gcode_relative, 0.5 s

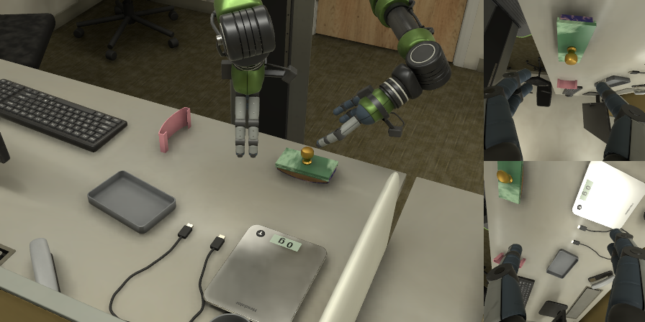R 667 -49 246, 0 0 -100, 100 0 0, 126, tips 0 -75 146, 12 74 147, -12 74 147. L 516 131 136, -30 -64 -70, 90 -43 0, 97, tips 0 58 146, 12 -56 147, -12 -56 147. Base. Camera 1602 -26 907, -78 -3 -62, -3 100 0

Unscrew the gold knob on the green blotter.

T1 G91 G1 X-0.5 Y-0.6 Z0.6
T2 G91 G1 X-1.4 Y-0.8 Z0.9 A0.0 B0.0 C0.0 S97.7
M100 (base) 21.2 11.4 1.3
